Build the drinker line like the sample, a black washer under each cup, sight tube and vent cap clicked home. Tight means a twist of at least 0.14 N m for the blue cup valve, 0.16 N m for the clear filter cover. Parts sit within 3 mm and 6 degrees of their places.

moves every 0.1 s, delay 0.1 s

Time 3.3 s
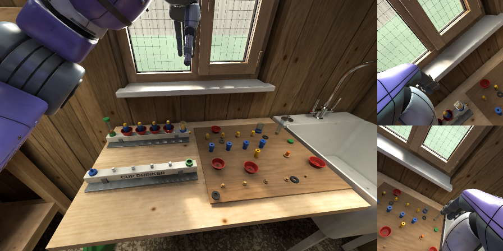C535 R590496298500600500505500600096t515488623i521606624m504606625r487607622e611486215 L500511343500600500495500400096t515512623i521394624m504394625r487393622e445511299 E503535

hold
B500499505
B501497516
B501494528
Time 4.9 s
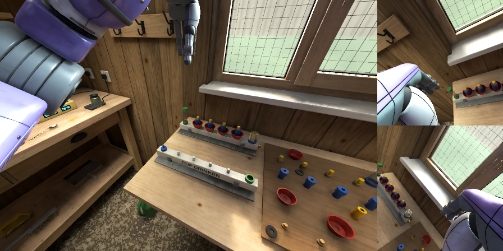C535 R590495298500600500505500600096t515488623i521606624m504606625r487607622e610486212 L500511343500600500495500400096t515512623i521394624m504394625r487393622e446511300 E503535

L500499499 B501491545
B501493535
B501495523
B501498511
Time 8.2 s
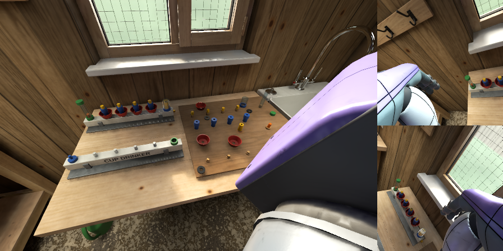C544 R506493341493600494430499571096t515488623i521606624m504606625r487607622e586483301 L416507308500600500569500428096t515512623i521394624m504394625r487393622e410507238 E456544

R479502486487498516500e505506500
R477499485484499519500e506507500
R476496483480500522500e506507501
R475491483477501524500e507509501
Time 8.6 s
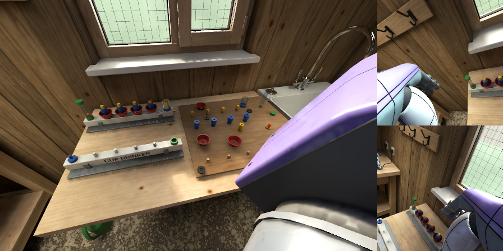C544 R497493334472593476428496569096t515488623i521606624m504606625r487607622e588485301 L416507308500600500569500428096t515512623i521394624m504394625r487393622e410507238 E456544

R476486486474503526500e507509501
R479480491470505528500e508511501
R482476497466508529500e508512501
R486473507462510529500e508512501
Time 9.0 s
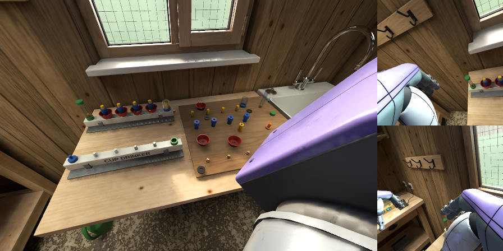C544 R485486327440560447433497574096t515488623i521606624m504606625r487607622e591489301 L416507308500600500569500428096t515512623i521394624m504394625r487393622e410507238 E456544

R492473518459512529500e508513501
R499477531455515529500e508514501
R505486543452518527500e508514501
R511498553449520525500e507514502
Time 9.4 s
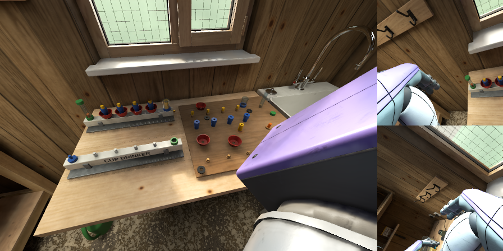C544 R480472334417492445444519581096t515488623i521606624m504606625r487607622e594495302 L416507308500600500569500428096t515512623i521394624m504394625r487393622e410507238 E456544

R517515562445522523500e507515502
R522536565443524520500
R525557561442525516500e505514502
R528577554440526513500e505513502
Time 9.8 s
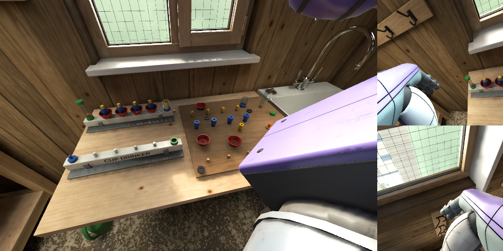C544 R487476362420440502455562564096t515488623i521606624m504606625r487607622e597501303 L416507308500600500569500428096t515512623i521394624m504394625r487393622e410507238 E456544

R531592540440526510500e505512501
R535599524440526508500e504510500
R541602509440527507500e504507498
R546594497442529507500e505504496
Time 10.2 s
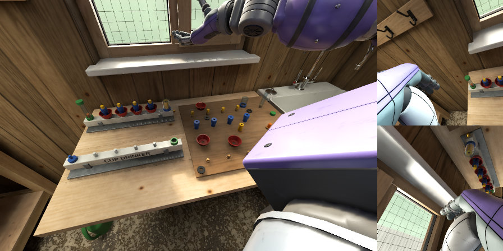C544 R502515383446467577456590508096t515488623i521606624m504606625r487607622e599507303 L416507308500600500569500428096t515512623i521394624m504394625r487393622e410507238 E456544

R552584489444532509500e505502494
R556570484448536511500e506499491
R559554483453540514500e506496488
R558538485459543517500e507495485
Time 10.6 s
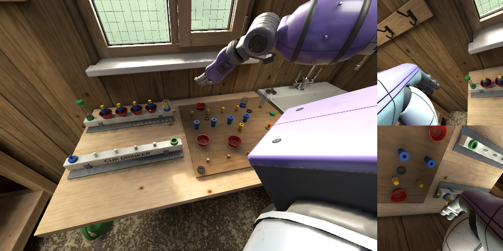C544 R525555380488537592436568464096t515488623i521606624m504606625r487607622e601508300 L416507308500600500569500428096t515512623i521394624m504394625r487393622e410508238 E456544

R559526487463546519500e508494483
R555515489469546519500e508493482
R552508491474546519500
R548503493478544519500
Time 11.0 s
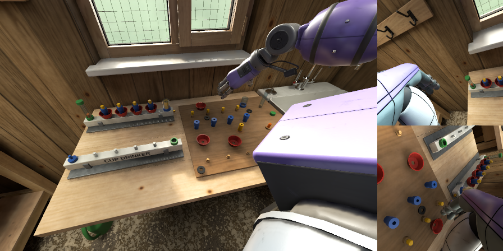C544 R551569372521582554405531490096t515488623i521606624m504606625r487607622e605505293 L416507308500600500569500428096t515512623i521394624m504394625r487393622e410507238 E456544

R544498495482541519500
R538496496486535517500
R533495497489531515500
R528494497491526513500
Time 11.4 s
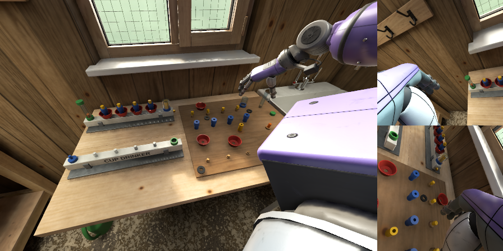C544 R570569368516597516410508542096t515488623i521606624m504606625r487607622e608503285 L416507308500600500569500428096t515512623i521394624m504394625r487393622e410508238 E456544

R522494498493521510500
R516496499495515508500
R511498499497510505500
R506499500499505502500
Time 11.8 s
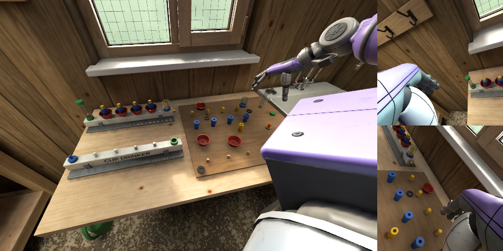C544 R579567367502600501427501569096t515488623i521606624m504606625r487607622e609503281 L416507308500600500569500428096t515512623i521394624m504394625r487393622e410508238 E456544

hold
hold
hold
Ri499500500m500495500r500499500
Ri497500500m500471496r500482501
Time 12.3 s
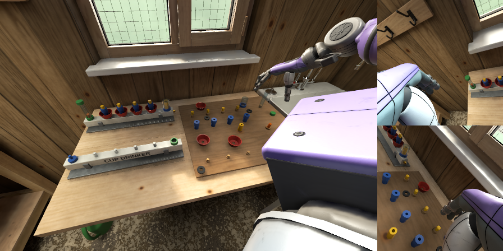C544 R581567367500600500431500572096t515488623i521606624m504606625r487607622e609503280 L416507308500600500569500428096t515512623i521394624m504394625r487393622e410507238 E456544

Ri496500500m501446477r501452490
Ri495500500m502446460r502437461
Rm502467455r502455449
Rm501489470r502481460
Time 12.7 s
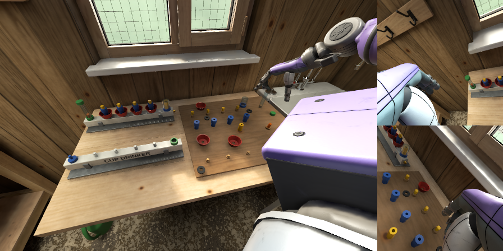C544 R580567367500600500431500572077t515488623i517605624m505555605r488559611e609503280 L416507308500600500569500428096t515512623i521394624m504394625r487393622e410507238 E456544

Rr501497479
Rr500500492
Rr500500495
Ri500498501
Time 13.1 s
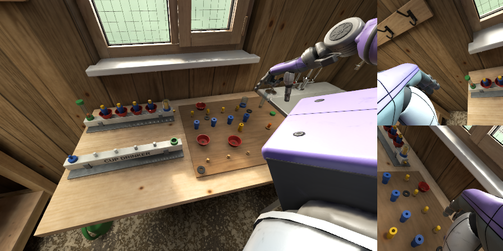C544 R580567367500600500431500572072t515488623i515605624m506544575r490540568e609503280 L416507308500600500569500428096t515512623i521394624m504394625r487393622e410507238 E456544

R500499501499501500500t500506502i500488502 L498502495
R500498502499503500500t500511501i500483499 L495504487e490501487
R500501504500505500500t500511501i500486497e496493503 L490506477e482503477
R501505507500508500500t500511500i500490490 L486508468e479503468
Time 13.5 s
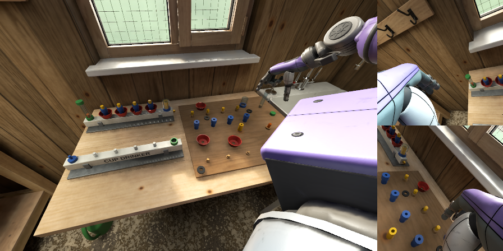C544 R580567367500600499432501573061t515493624i515594626m506544575r490540566e609502280 L415508305500600500569500428096t515512623i521394624m504394625r487393622e408508235 E456544

R501511510500512500500t500509496i501490484 L483511461e476500455
R501516513500515500500t500511490i501490487 L481513455e476498444
R502519515501517500500t500512483i500497493 L481514452e480497438
R502520516501518500500t500510486i500498498 L481514452e486497437
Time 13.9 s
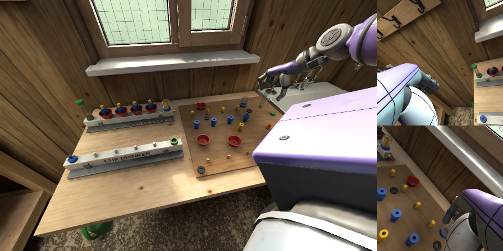C544 R581571371500600499445501584039t516507621i516579610m506544575r490540566e606499284 L408512289500600500569500428096t515512623i521394624m504394625r487393622e398509217 E456544

R502522517500518499500t500506498i500496498m500500499 L480514451e492496433
R502521518500519499500t501515502i503483494m500500497r500500498 L479513451e496503438
R502521517501519499500t500500499i500499500m501500500r500501500 L480513453e498514446
R502522517501518500500t501511493i501492498m500500499r500500499 L480514453e502517450
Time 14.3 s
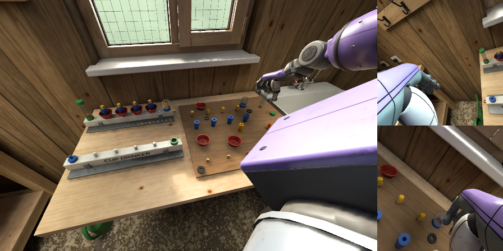C544 R582580379500600499470501595024t516519612i517572606m506544574r490540566e599494293 L400518268500600501569501428096t515512623i521394624m504394625r487393622e394508189 E456544

R502523517501518500500t500494495i499509503m500500502r500500501 L479514452e506517449
R502522517501518500500i499506501m500500501 L480514452
R501521517500518499500 L480513452
R501524517500519499500 L480514452
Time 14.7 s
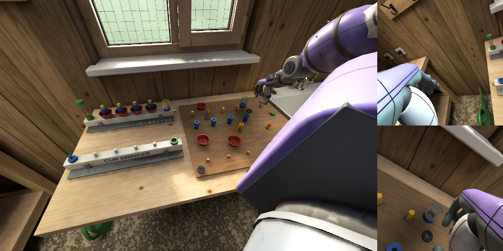C544 R583589386499600500496500600023t516521606i517573607m506544574r490540566e586491308 L391524248500600501569500428096t515512623i521394624m504394625r487393622e396516167 E456544

R502524517501518499500 L482512457
R502524516501518500500 L484511462
R502524514500517500500 L488508470
R501524513500515499500 L491506479
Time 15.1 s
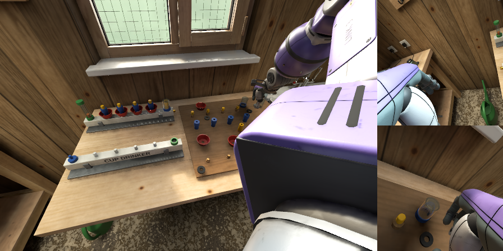C544 R583600393499600500524500597027t516518607i516576607m506544574r490540566e568495323 L384530229500600500569500428096t515512623i521394624m504394625r487393622e404523148 E456544

R501522510500511499500e472523518 L495503489
R501518506500506500500e482519512 L498502496
R501512502500503500500e491511506 L500500499
hold
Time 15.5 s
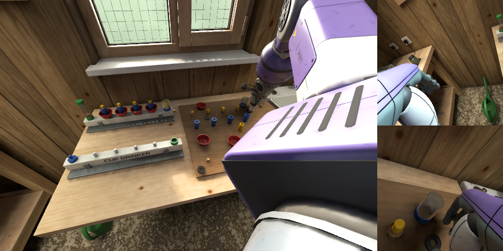C544 R584609397500600499540501592027t516518607i516576607m506544574r490540566e557504330 L381532223500600500569500428096t515512623i521394624m504394625r487393622e408524143 E456544

L500500500
hold
hold
R501501499
R502503499
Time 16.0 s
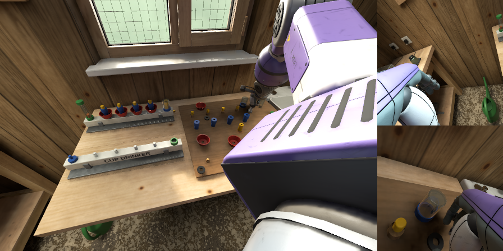C544 R584610398500600500541500591027t516518607i516576607m506544574r490540566e556506331 L381532223500600500569500428096t515512623i521394624m504394625r487393622e408524143 E456544

R502504499
R501505499
R500505500
R500504500
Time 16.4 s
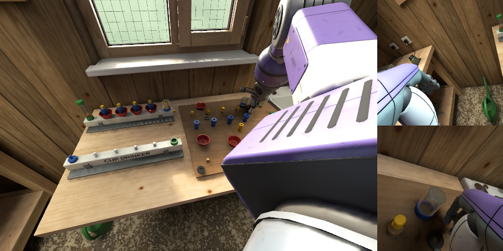C544 R584612397500600500541500591027t516518607i516576607m506544574r490540566e556507332 L381532223500600500569500428096t515512623i521394624m504394625r487393622e408524143 E456544

R500504500
R500504500
R500504500
R500504500
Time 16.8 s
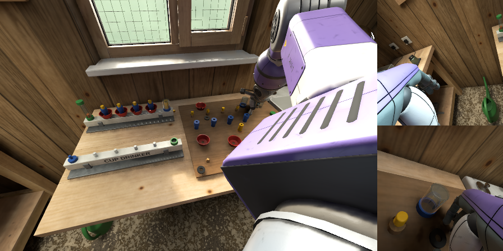C544 R584614397500600499541501591027t516518607i516576607m506544574r490540566e555508332 L381532223500600500569500428096t515512623i521394624m504394625r487393622e408524143 E456544

R500505500
R500504500
R500504500
R500504500
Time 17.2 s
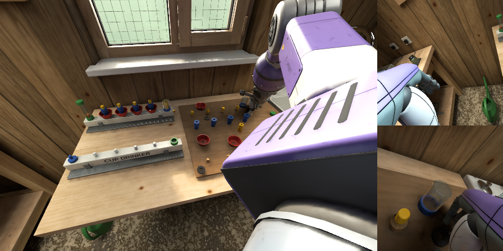C544 R584616397500600500541500591027t516518607i516576607m506544574r490540566e555510333 L381532223500600500569500428096t515512623i521394624m504394625r487393622e408524143 E456544

R500505500
R500500500
hold
hold
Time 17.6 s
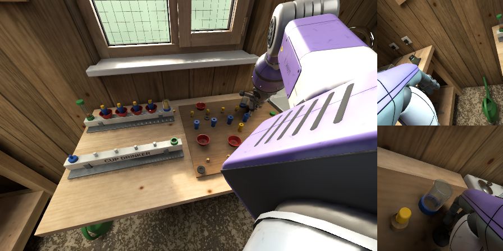C544 R584616397500600500541500591027t516518606i516576607m506544574r490540566e555511333 L381532223500600500569500428096t515512623i521394624m504394625r487393622e408524143 E456544

hold
hold
hold
Rt501505500i501495501
hold
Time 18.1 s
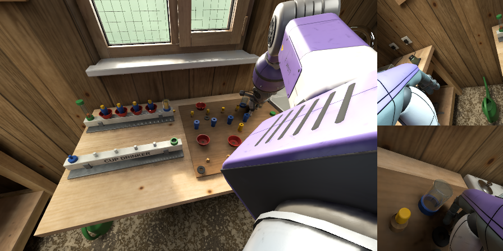C544 R584616397500600500541500591027t516518606i516576607m506544574r490540566e555511333 L381532223500600500569500428096t515512623i521394624m504394625r487393622e408524143 E456544

hold
Rt500502500i500495500
Ri500495500
Rt500501500i500495500
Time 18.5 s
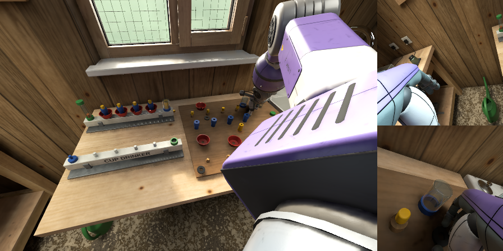C544 R584616397500600500541500591019t517523607i517570608m506544574r490540566e555510333 L381532223500600500569500428096t515512623i521394624m504394625r487393622e408524143 E456544

Rt500503500i500495500
Rt501504500i501495500
Rt501504500i501495500
Rt500500499i500499500
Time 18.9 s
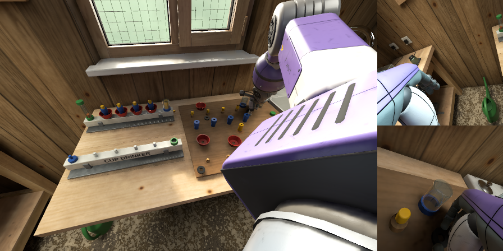C544 R584616397500600500541500591014t517525607i518565608m506544574r490540566e555510333 L381532223500600500569500428096t515512623i521394624m504394625r487393622e408524143 E456544

Rt499502498i500497498m500500499r500500499
Rt499503499i500496498m500500497r500500497
R500496499t500504499i501496498
R499488499t500504499i501495498m500500497r500500497
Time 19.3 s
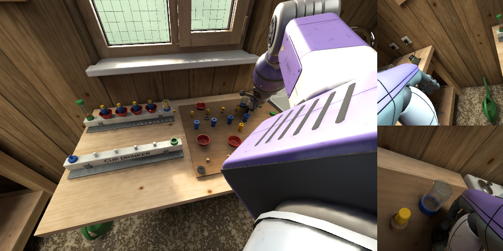C544 R584616397500600500541500591013t517526606i517565608m506544573r490540564e555510333 L381532223500600500569500428096t515512623i521394624m504394625r487393622e408524143 E456544

R495479498501499500500t500505498i501493497m500500497r500500497
R489470493501497500500i501492497m500500497
R481465487500495500500t500506498m500500497r500500497
R471466481499494499500
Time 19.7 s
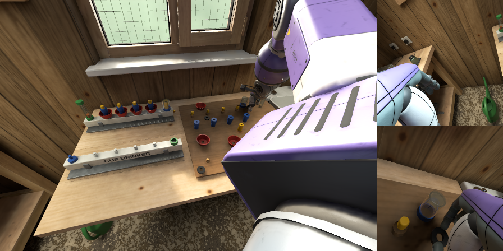C544 R581606395500600501538500592013t518526607i517565608m506544569r490540561e553502330 L381532223500600500569500428096t515512623i521394624m504394625r487393622e408524143 E456544

R465473477499493499500m500500497r500501497
R464481477500492500500
R466487478500492501500e491476485
R468491480499493501500t499506497m500500497r500501498e507478485
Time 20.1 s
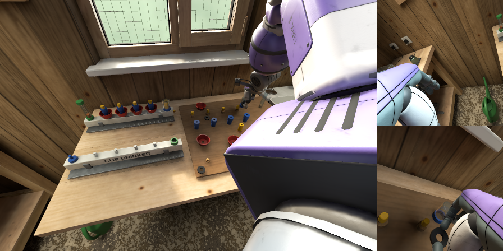C544 R567595386501600501528499596013t518526607i517565608m506544566r490541558e542488325 L381532223500600500569500428096t515512623i521394624m504394625r487393622e408524143 E456544

R480495488499495501500e510487490
R494499496e505496497
Rm500501499r500501499e503500500
hold
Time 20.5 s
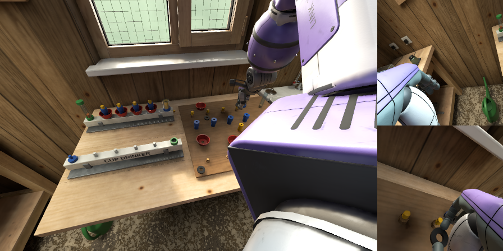C544 R560593381500600500523500597013t517526607i517565608m506544563r490542556e544482321 L381532223500600500569500428096t515512623i521394624m504394625r487393622e408524143 E456544

hold
R501496498500498500500
R501491497500494500500
R502485494500490500500
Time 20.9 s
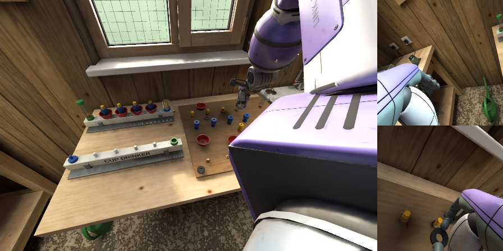C544 R560592381500600500520500598013t517526607i517565608m506545563r490543555e545482320 L381532223500600500569500428096t515512623i521394624m504394625r487393622e408524143 E456544

R503480492500487500500
R504476489500484500500
R504474488500482500500
R504474488499482500500
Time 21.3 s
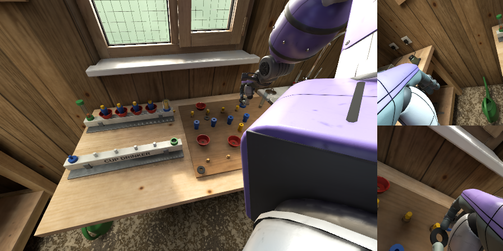C544 R561583377500600500499500600013t517526607i517565608m506545563r490543555e558475312 L381532223500600500569500428096t515512623i521394624m504394625r487393622e408524143 E456544

R503473489499482500500
R503475490500483500500
R503478492500486500500
R502484494500490500500
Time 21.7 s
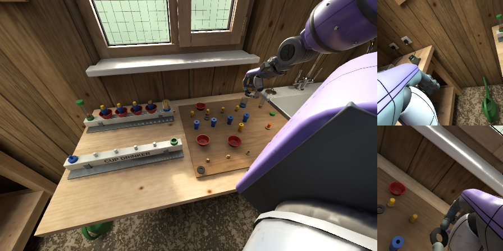C544 R562572372500600500474500596013t517526607i517565608m506545563r490543555e580475296 L381532223500600500569500428096t515512623i521394624m504394625r487393622e408524143 E456544

R501490496500493500500
R500495498
R499498500499499501500
hold
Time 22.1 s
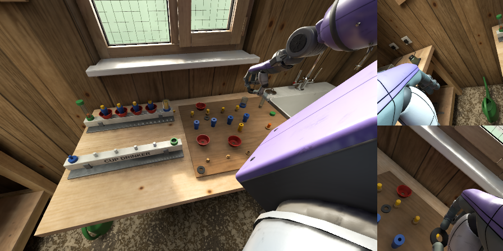C544 R563569371500600500465500594013t517526607i517565608m506545563r490543555e590479290 L381532223500600500569500428096t515512623i521394624m504394625r487393622e408524143 E456544

R500500500500500500500
hold
hold
hold
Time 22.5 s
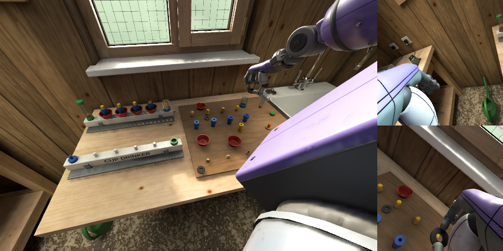C544 R563568371500600500465500594013t517526607i517565608m506545563r490543555e590479289 L381532223500600500569500428096t515512623i521394624m504394625r487393622e408524143 E456544

R499501499e502503499
R495503495500499500500e503503498
R489505491500497500500e503502498
R485506487500495500500e504502497
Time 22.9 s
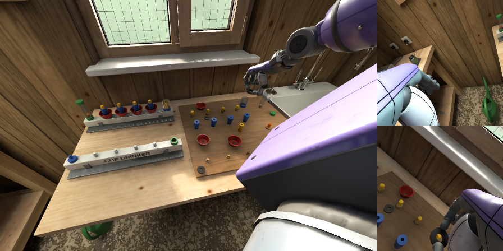C544 R561569369500600500464500593013t517526607i517565608m506545563r490543555e591480289 L381532223500600500569500428096t515512623i521394624m504394625r487393622e408524143 E456544

R483507486500495500500e507505497
R481507485500495500500e511511496
R478505486500494500500e518519495
R478503487499494500500e524529495
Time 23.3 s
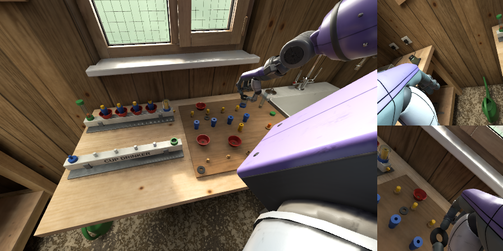C544 R554572363500600500457500590013t517526607i517565608m506545563r490543555e594482287 L381532223500600500569500428096t515512623i521394624m504394625r487393622e408524143 E456544

R480500491500494500500e525535497
R481499493500495500500e522536500
R481497496500496500500e516534504
R482494498500497500500e511530506
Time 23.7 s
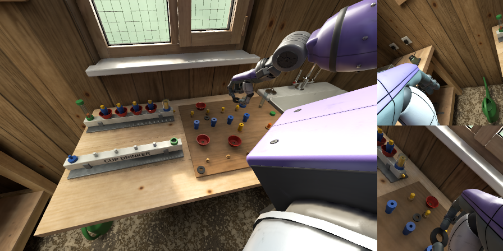C544 R545572359500600500450500587013t517526607i517565608m506545563r490543555e604495286 L381532223500600500569500428096t515512623i521394624m504394625r487393622e408524143 E456544

R484493500e508526507
R488492501500499500500e504519507
R493495501e502512505
R496497501
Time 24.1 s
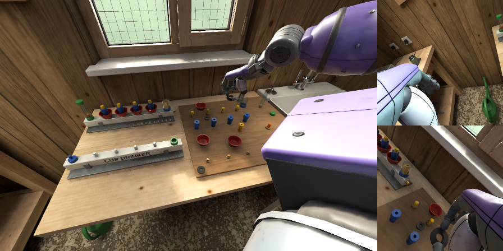C544 R539568359500600500448500585013t517526607i517565608m506545563r490543555e607506289 L381532223500600500569500428096t515512623i521394624m504394625r487393622e408524143 E456544

R499499500
hold
hold
R499499500
R496495499499499500500
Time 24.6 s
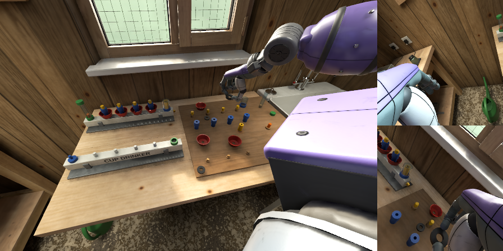C544 R538568360500600500448500585013t517526607i517565608m506545563r490543555e607508290 L381532223500600500569500428096t515512623i521394624m504394625r487393622e408524143 E456544

R492491497
R482492494500499500500
R470495490
R459500487500498500500
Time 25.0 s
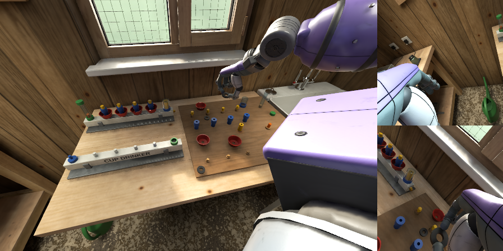C544 R533565358500600500446500584013t517526607i517565608m506545563r490543555e606508292 L381532223500600500569500428096t515512623i521394624m504394625r487393622e408524143 E456544

R452505484500497500500
R450508483500497501500
R450510483500497501500
R450512484
